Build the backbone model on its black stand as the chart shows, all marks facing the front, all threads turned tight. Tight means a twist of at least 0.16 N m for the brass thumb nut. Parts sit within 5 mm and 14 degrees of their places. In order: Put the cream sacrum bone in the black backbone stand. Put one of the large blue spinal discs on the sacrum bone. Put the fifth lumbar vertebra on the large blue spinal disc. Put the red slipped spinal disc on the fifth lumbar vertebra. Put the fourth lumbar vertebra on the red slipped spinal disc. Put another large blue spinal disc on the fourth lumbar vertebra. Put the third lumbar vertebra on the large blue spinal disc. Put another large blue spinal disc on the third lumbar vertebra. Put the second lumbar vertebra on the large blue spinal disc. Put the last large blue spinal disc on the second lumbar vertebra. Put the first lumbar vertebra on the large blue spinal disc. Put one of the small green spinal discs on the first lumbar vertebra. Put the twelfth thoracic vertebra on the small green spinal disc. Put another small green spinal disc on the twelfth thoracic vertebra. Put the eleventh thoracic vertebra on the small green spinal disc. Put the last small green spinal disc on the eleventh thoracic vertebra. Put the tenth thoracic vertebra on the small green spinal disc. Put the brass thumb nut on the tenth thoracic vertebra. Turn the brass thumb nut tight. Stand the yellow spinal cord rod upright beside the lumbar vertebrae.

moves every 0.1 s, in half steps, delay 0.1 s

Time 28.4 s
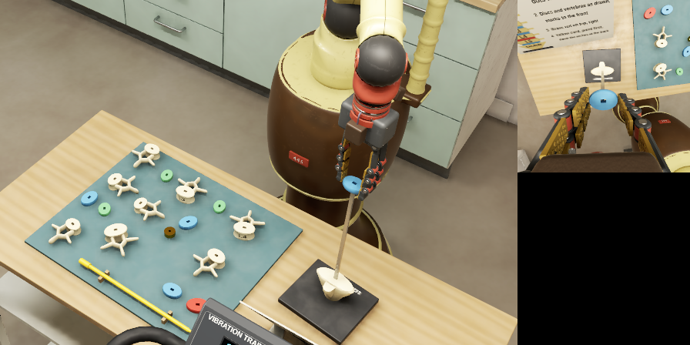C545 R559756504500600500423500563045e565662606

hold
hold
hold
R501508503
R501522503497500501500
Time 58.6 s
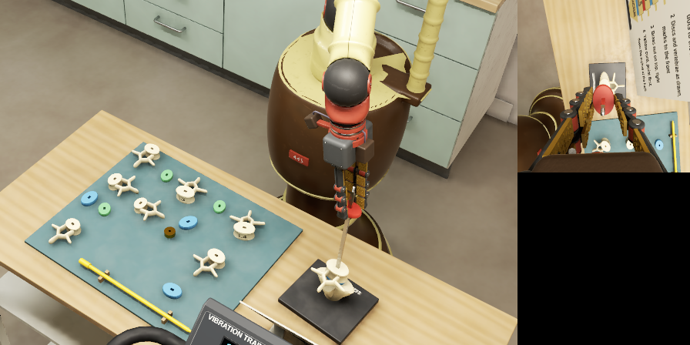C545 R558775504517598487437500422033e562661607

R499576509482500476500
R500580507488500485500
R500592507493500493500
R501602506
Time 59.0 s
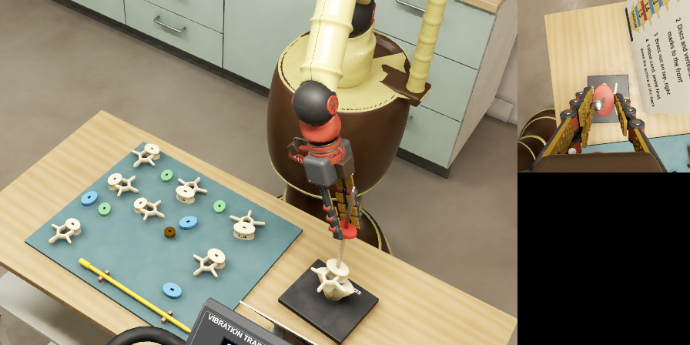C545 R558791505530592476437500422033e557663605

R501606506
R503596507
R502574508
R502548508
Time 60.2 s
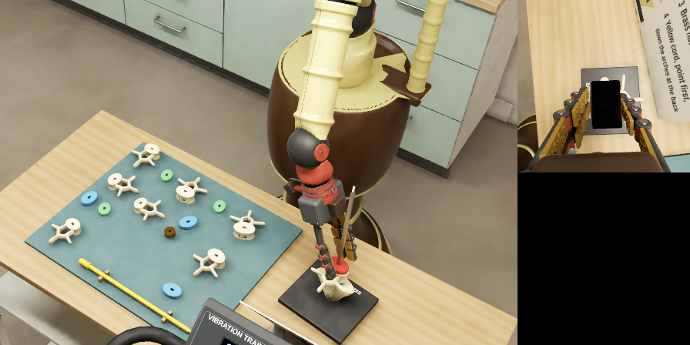C545 R558818505530592475437500422047e553675590

hold
hold
hold
R488490511
R476484522
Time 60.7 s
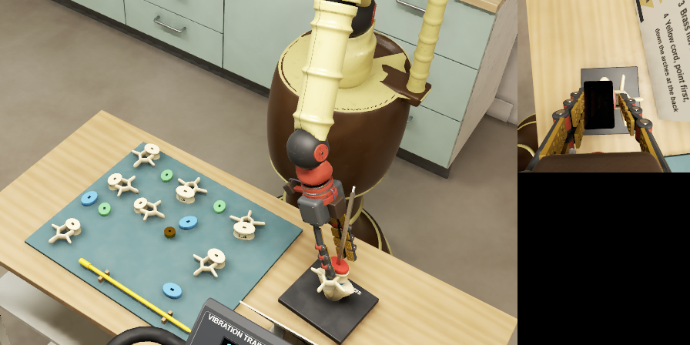C545 R558818505530592475437500422047e553675590

R452476540502498501500
R435476556505500503500
R430486557508502510500
R440500552511504512500
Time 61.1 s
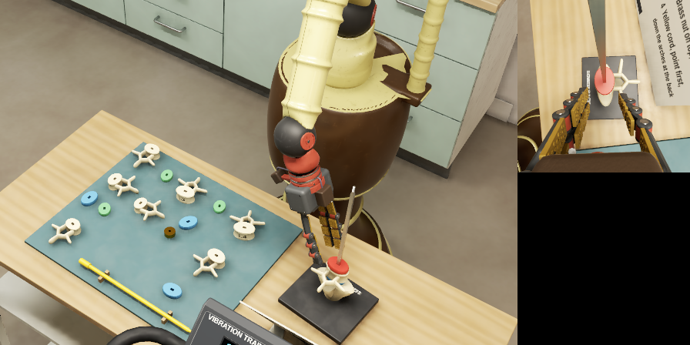C545 R547814513529593476437500422047e549671597

R456508538511512512500
R465508528508524510500
R474506521507534507500
R477504521506540506500
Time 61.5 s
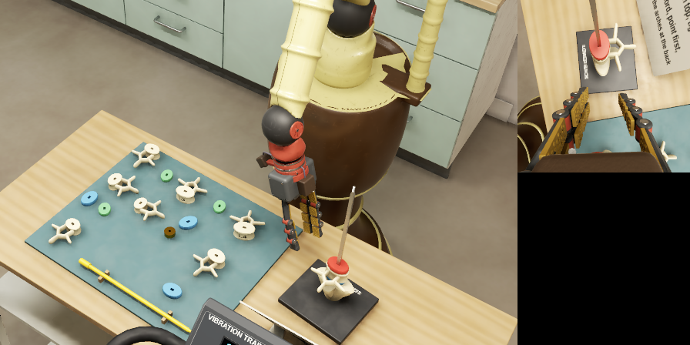C545 R539816520521596480431500428047e548670599

R479504517506542506500
R482504517504542505518
R483502515505540503500
R483502515503540502500
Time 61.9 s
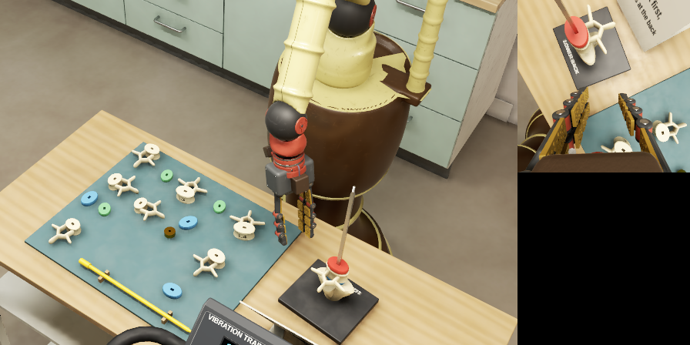C545 R535817523512597479413500450047e549669600

R483502515503542502500
R485504516503542502500
R486502515504542501500
R485502512504542501500
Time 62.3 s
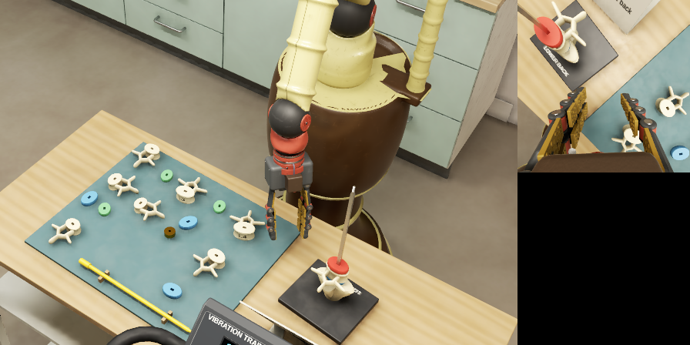C545 R532818526505598479403500477058e550668601

R484502513504542501500
R486502515503540502500
R486500515502540501500
R487500513502542501500
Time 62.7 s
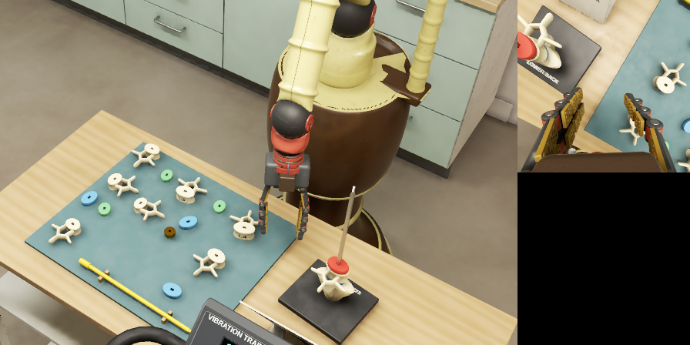C545 R529820528498598481400500510065e550668601

R485502512503542499500
R487502513503542499500
R487502513503542499500
R489500514503542499500
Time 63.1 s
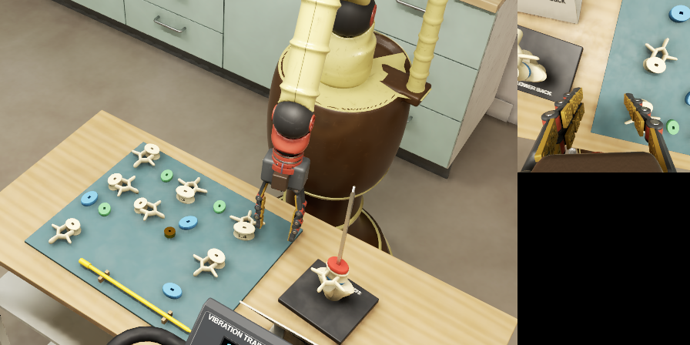C545 R526821530494599484408500539065e550668600

R488500511503540499500
R488500511503540499500
R488502511503542499500
R488502511501542498500e494504484
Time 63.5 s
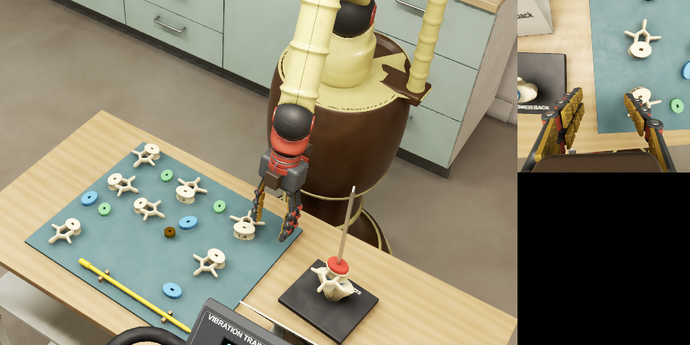C545 R524821532491599488420500560065e550668600

R489502514501542498500
R489500514501540498500
R489502514501540498500
R488500511500542500500
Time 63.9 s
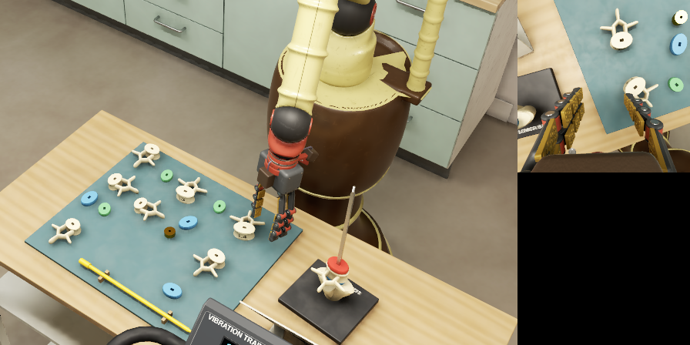C545 R521822534489599492444500583065e549669598

R488500511501542498500
R488500511501540498500
R488500511501540498500
R490500512501542498500
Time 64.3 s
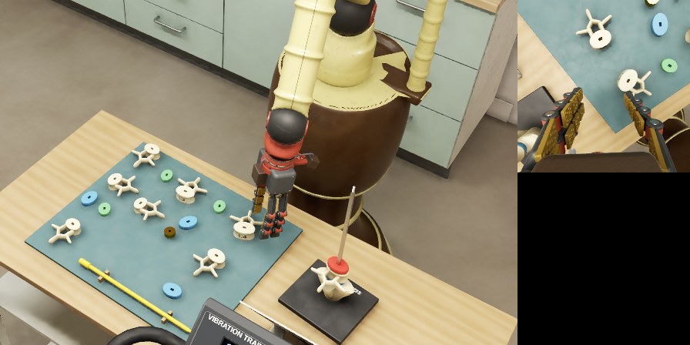C545 R519823536489599496467500594065e548670597

R490500512501542498500
R488502511501540498500
R488502511499540497500
R488502511498542499500
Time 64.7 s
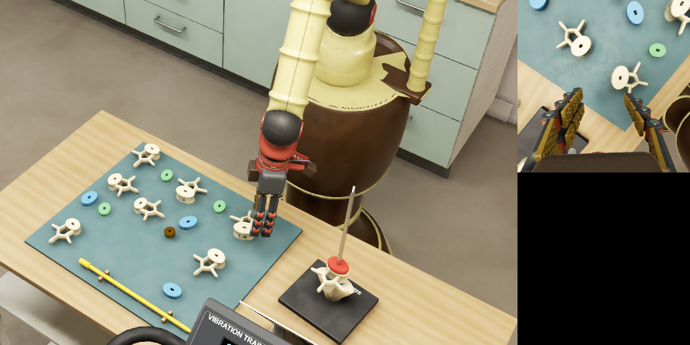C545 R517824538490599500496500600065e546671597

R490502512498542499500
R490502512499540497500
R491500511499540497500
R489500510498540499500
